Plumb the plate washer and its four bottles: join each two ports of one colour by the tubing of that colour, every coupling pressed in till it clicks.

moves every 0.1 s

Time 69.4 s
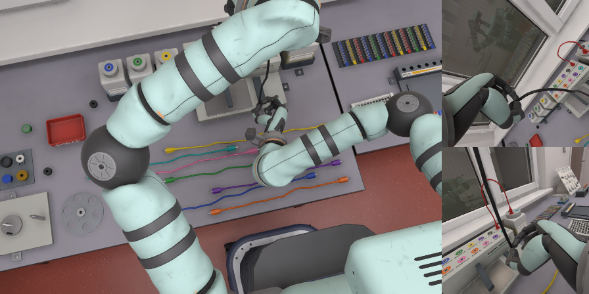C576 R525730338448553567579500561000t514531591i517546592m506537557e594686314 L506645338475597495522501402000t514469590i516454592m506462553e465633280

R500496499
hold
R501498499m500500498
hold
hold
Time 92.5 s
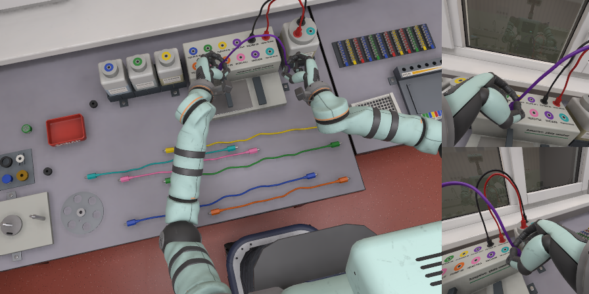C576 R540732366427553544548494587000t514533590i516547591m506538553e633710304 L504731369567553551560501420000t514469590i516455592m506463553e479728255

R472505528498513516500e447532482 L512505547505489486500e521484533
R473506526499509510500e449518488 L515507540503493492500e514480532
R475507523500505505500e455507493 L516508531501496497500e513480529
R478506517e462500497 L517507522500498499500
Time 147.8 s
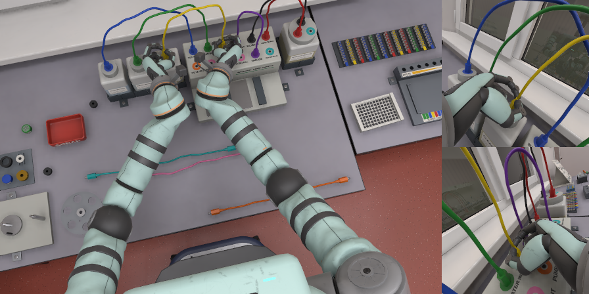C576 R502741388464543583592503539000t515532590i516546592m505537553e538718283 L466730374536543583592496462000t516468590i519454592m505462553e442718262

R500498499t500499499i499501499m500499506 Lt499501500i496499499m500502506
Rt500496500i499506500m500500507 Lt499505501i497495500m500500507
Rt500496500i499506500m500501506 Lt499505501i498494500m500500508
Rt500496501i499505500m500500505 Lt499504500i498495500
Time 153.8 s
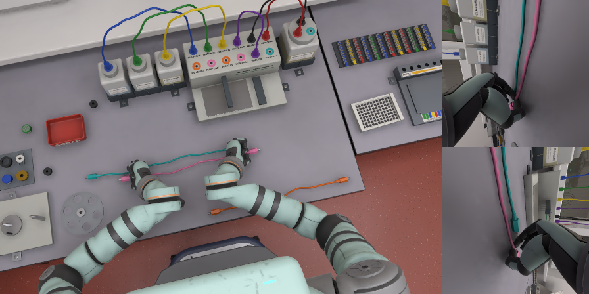C576 R520768316560579514478499597000t514531591i515547592m505537563e568737259 L440769298440579489518500402000t515467588i516452590m506463557e414731231

R501497499t501506496i501493496m500500497 L500496499t500494498m500500497
R501494500t501508495i502491495 L500494499t500495498i501506498
R500490500t501505498i501494498m500500497 L500490500t500497499i500504499m500500498
R498484501t500504498i500496498m500500497e496498504 L501484502t500498499i500503499m500499498
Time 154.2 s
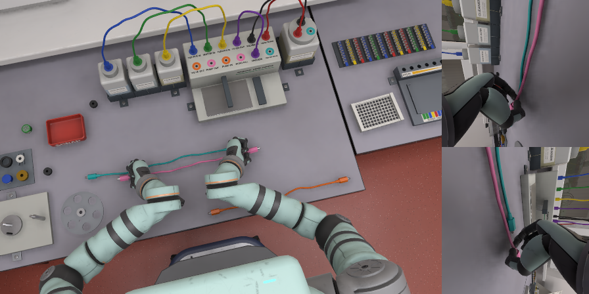C576 R520766317560579514477500597000t515531590i516545592m505537559e568737259 L440766298440579489518500402000t515468589i516453591m506463554e414731231

R497479502i500496498e493498505 L502478503
R497479503m500500497e492499503 L502478504t500497499
R497483502e493500503 L502484503i501504498
R499489501 L502490501
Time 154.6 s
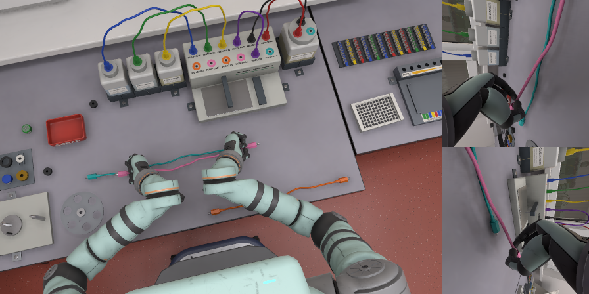C576 R519758318560579514477499597000t514531590i516545592m505537556e565737260 L440758300440579489518500402000t515468590i516453591m506462553e416731232

R500495500m500500498 L500494500m500500501
hold
hold
L501499499
R500497501500500502500 L501498501501500498500
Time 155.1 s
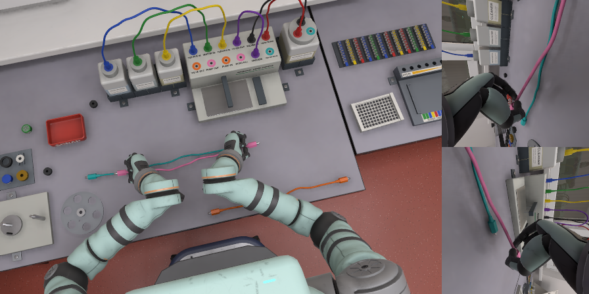C576 R519757318560579514478499597000t514531590i516545592m505537554e565737260 L440758300440579489518500402000t515468590i516453591m506462554e416732232

R502494504502500505500 L502495504503500495500
R504490509504499511500 L503490509506500490500
R506486515506499519500 L505485514509500484500
R507483518507500524500 L506482518512500479500e481487505
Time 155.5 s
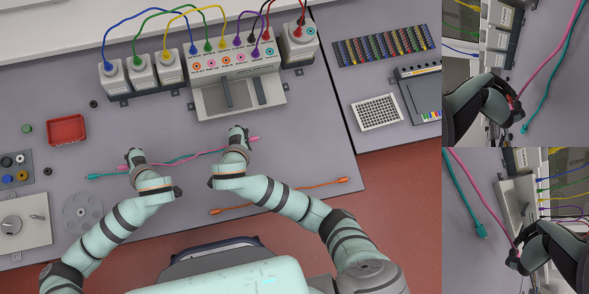C576 R519754322545587519478490597000t514531590i516545592m505537554e571735262 L442754304452588496519506402000t515468590i516453591m506462554e413730233

R507481519509500526500 L506481520513500477500e479486504
R507480520510501526500 L505481520514499477500e482489501
R508481520511504526500 L505481519514498478500t500495498i500505498m500500499e487492499
R507482519511506526500 L506482518514496479500i501506497e491495498
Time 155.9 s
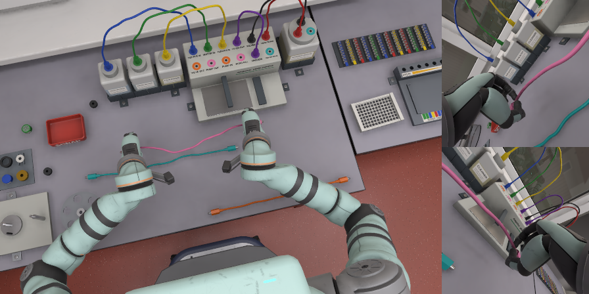C576 R521746332509595531488470595000t514531590i516545592m505537554e585731264 L445747314484598515524519405000t515468590i516453591m506462554e406725234

R505483518511506526500t501506497i501495497m500501499 L507482518514495479500t501493497
R504483518511508525500i501494497 L508483518514495479500t501492496i502508496
R502483517510510524500t501507496i501493496e501503493 L509484518513494480500t501491496
R500484517510511524500t501508496i501492496m500500499e494506493 L511484518513493480500i501508495
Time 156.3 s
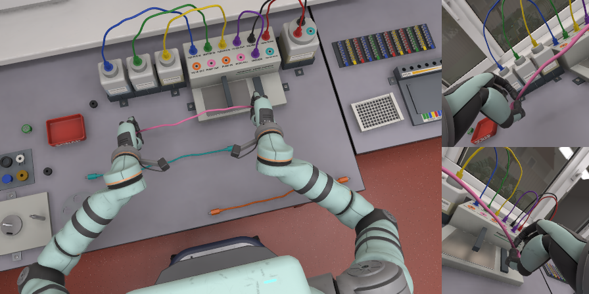C576 R522739341479586546514456589000t515531590i516545592m505538553e589731261 L450740323512593535540528412000t515468590i517454591m506462553e406725233

R499485516509513524500t501509496i501492495e486509493 L512484517512492480500i500508495
R498486516508514524500t501510495i501491495 L513486517511491480500
R497488516507515523500 L513488517511490481500
R497492515506516522500 L514492517510489481500e524510503
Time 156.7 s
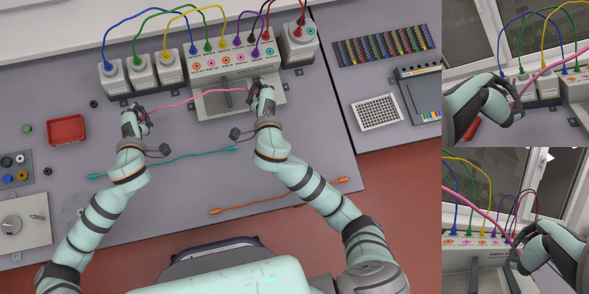C576 R520733348462571559543457579000t515531590i517545592m505538553e581735258 L455734331531581551557527422000t515467590i517454591m506462553e414730234

R496495515504518522500 L514495517509489481500e526509504
R496498515503518522500e465504502 L514498517508489481500e529509504
R495499515502519521500e473498512 L514499517508488481500e533508504
R495499516501520519500e471496515 L515499517507487482500e531504508
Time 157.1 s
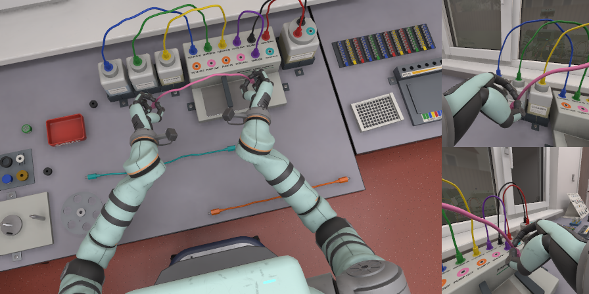C576 R518732357459553575578477559000t515531590i518545592m505538553e567737259 L462732341542559568578515439000t515467590i517454591m506462553e426734235

R496498517501522518500t501509496i500492495e460495512 L516499518505486484500e528500514
R496499518500522516500t501508497i500493496e455493512 L516499519504487486500t500493496i499507496e530497517
R495501519499520512500t501509496i500492495 L515501519503488489500t500494497e532496516
R495503521499516509500t502510495i501491494 L512502516502490492500t501493496e527494514
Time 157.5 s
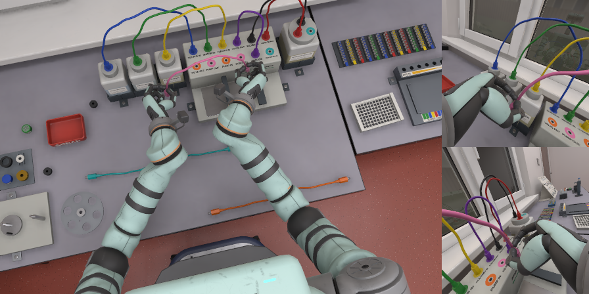C576 R517732366473545585595498531000t515532590i519545592m505538553e549734264 L469733350539546580590500456000t515468590i515454591m506462553e440733242

R496505525500510505500 L509503512501494496500t501492496i502508496
R497505525500505502500 L505502507500497498500t501493496
R497504522t502509495 Lt501496498i501505498
R497502516 Li499504498
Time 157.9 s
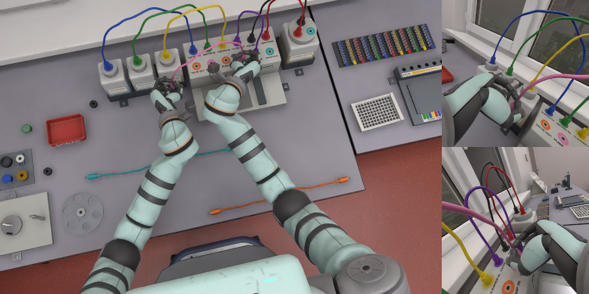C576 R515735377480544588598503521000t513532590i516545592m505538553e542727273 L471734354536544583592497462000t515468590i517454592m506462553e445731245

R498501509 L500499499
R499500504t503508496i502492495
Rt502505498i501494497 L500498499
Rt502504498i501495497
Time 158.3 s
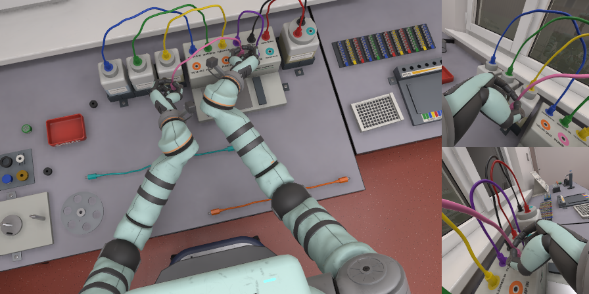C576 R514736380480544588598503521000t514531590i517545592m505538553e541725275 L471734354536544582592497462000t515468590i516454592m506462553e445731245

hold
Rm500500501
hold
hold
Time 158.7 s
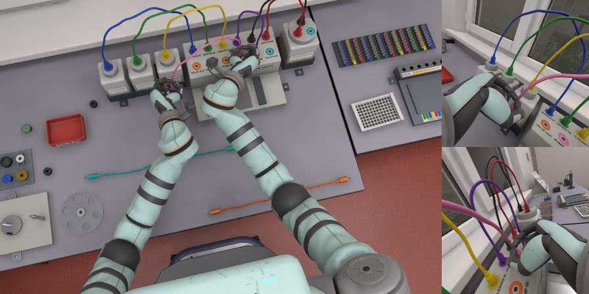C576 R514736380480544588598503521000t514531590i516545592m505538553e541725275 L471734354536544582592497462000t515468590i516454592m506462553e445731245

R499500497
R498501496
R499502496
R500502498
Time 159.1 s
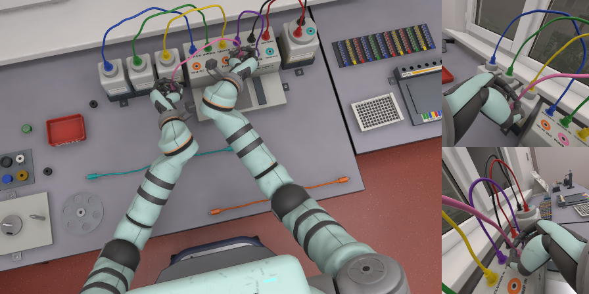C576 R514737379480544588598503521000t514531590i516545592m505538553e541725275 L471734354536544582592497462000t515468590i516454592m506462553e445731245

R500503499
R500503499
R502502500
R504501502t501505498
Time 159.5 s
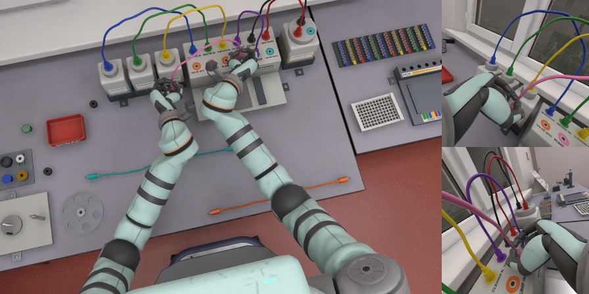C576 R514738379480544588598503522000t514531590i517545592m505538553e541725275 L471734354536544582592497462000t515468590i516454592m506462553e445731245

R504502502t501506498i500494497
R502504501t501507497m500500499
R501507501t501508497i501492496
R501508500t501509496i502492495
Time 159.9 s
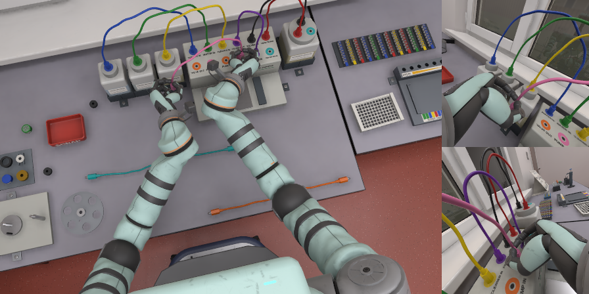C576 R515739380479543588598503522000t515531590i516545592m505538553e542725275 L471734354536544582592497462000t515468590i516454592m506462553e445731245

Rt501510496i502491495
R501506500
hold
hold
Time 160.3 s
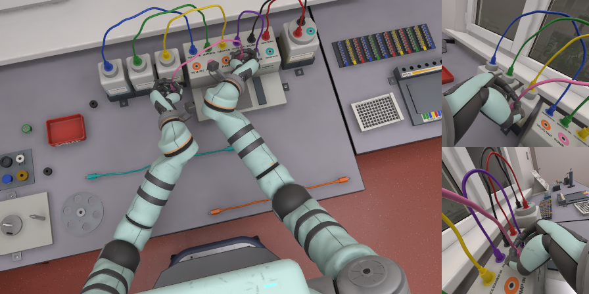C576 R515740380479543588598503522000t515531590i516545591m505538553e542725275 L471734354536544583592497462000t515468590i516454592m506462553e445731245

R501508500
R501512500
R501514500
R501513500
